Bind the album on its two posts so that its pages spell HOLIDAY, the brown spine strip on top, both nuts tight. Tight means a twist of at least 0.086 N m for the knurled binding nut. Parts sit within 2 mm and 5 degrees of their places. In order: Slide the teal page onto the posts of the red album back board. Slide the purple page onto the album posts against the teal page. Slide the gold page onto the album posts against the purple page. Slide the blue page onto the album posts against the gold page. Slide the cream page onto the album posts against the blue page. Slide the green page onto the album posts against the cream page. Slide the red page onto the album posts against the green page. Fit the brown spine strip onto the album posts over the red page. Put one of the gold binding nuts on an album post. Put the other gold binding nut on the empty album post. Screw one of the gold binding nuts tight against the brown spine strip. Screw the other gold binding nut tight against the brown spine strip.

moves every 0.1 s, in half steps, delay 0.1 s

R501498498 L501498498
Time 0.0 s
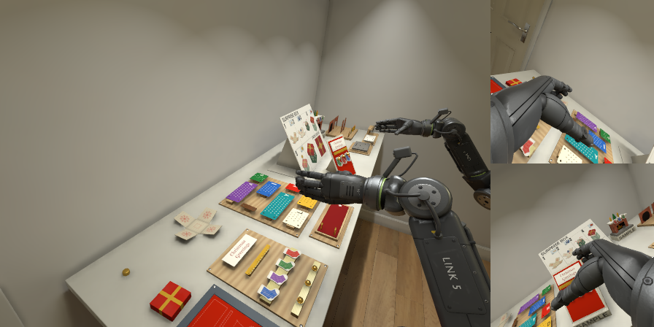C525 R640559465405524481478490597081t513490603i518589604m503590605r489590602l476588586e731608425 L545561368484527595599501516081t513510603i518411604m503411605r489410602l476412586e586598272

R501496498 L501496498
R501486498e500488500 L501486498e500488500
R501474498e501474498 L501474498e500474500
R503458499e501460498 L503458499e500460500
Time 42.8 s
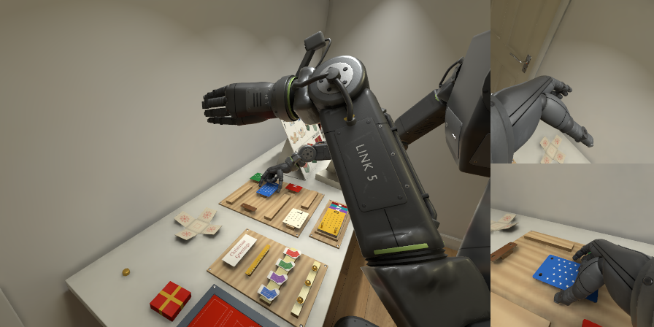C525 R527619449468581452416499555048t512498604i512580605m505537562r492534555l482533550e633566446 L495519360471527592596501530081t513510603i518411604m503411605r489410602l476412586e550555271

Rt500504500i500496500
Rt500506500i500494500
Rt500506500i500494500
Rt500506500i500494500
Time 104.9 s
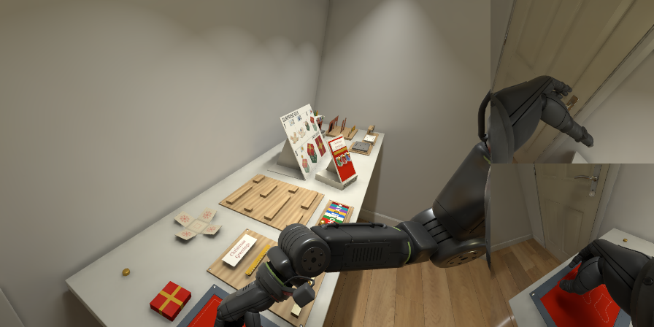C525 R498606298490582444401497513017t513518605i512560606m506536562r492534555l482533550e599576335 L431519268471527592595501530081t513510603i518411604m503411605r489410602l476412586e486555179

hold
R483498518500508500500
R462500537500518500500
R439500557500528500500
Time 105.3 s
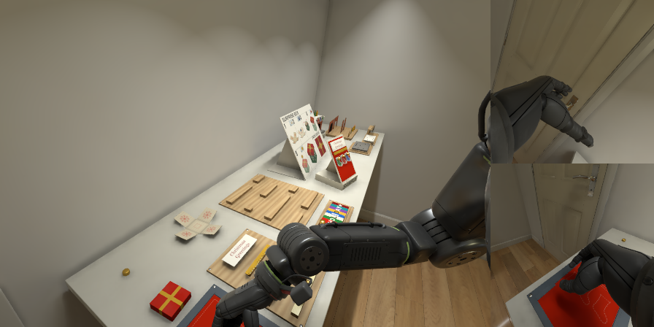C525 R496606300488582444401497516017t513518605i512560606m506536562r492534555l482533550e598576335 L431519268471527592595501530081t513510603i518411604m503411605r489410602l476412586e486555179

R426498570500534500500
R421498576501538502500
R417498578501540502500
R415498579501540502500
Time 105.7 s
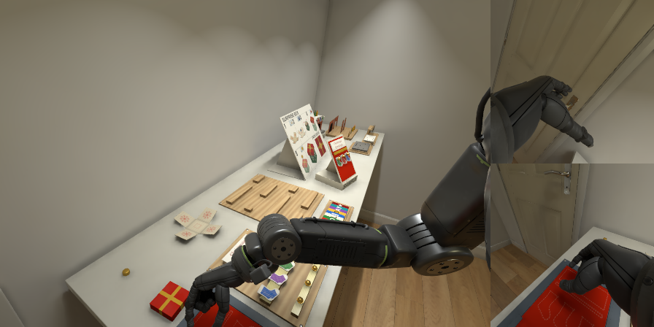C525 R482607312477582447407497536017t513518605i512560606m506537562r492534555l482533550e590578332 L431519268471527592595501530081t513510603i518411604m503411605r489410602l476412586e486555179

R415498579500540500500
R415498579500540500500e423494500
R414498577501540502500e423484524
R414498580503540501500e422474541
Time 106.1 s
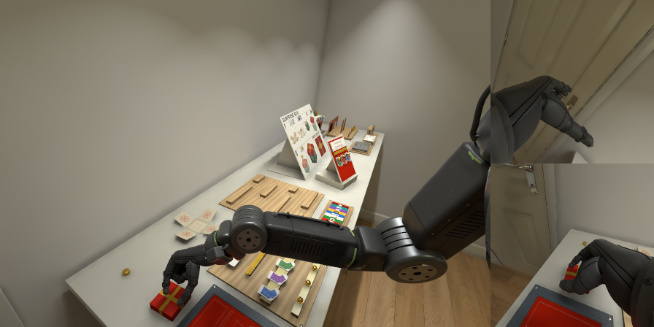C525 R466607327465582454418498558017t513518605i512560606m506537562r492534555l482533550e577579329 L431519268471527592595501530081t513510603i518411604m503411605r489410602l476412586e486555179

R414498580503540501500e417468542
R414496580501540502500e413462535
R415498579501540502500e410464516
R419510577501538502500e406464495
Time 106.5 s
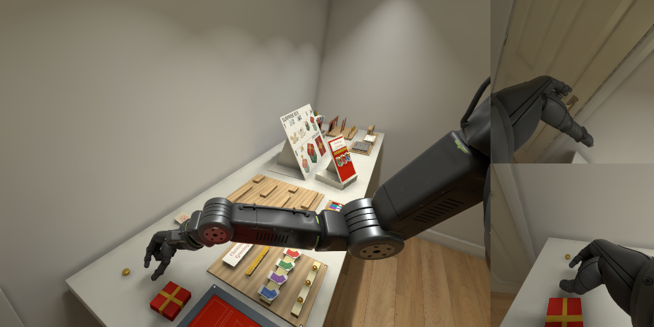C525 R449607342455582464435497576017t513518605i512560606m506537562r492534555l482533550e562574336 L431519268471527592595501530081t513510603i518411604m503411605r489410602l476412586e486555179

R426526570503532501500
R446542549503520501500
R469548530
R488536515500504500500
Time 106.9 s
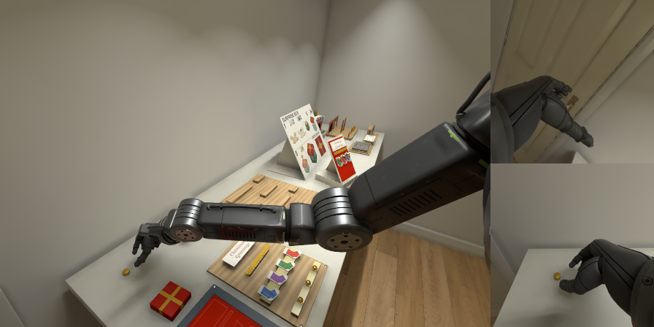C525 R436612353450582473448497586017t513519605i512560606m506537562r492534555l482533550e546567335 L431519268471527592595501530081t513510603i518411604m503411605r489410602l476412586e486555179

hold
hold
hold
hold
R489504490501502502500
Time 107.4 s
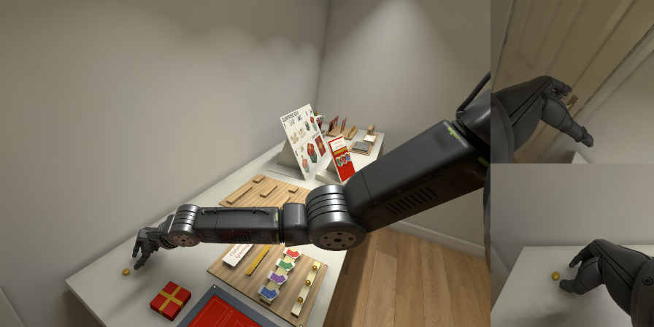C525 R435616354449582473449497586017t513518605i512560606m506537562r492534555l482533550e543565334 L431519268471527592595501530081t513510603i518411604m503411605r489410602l476412586e486555179

R476510482501504502500e463480484
R472516480e456472483
R477516484e458472487
R489518490500502500500e467476490
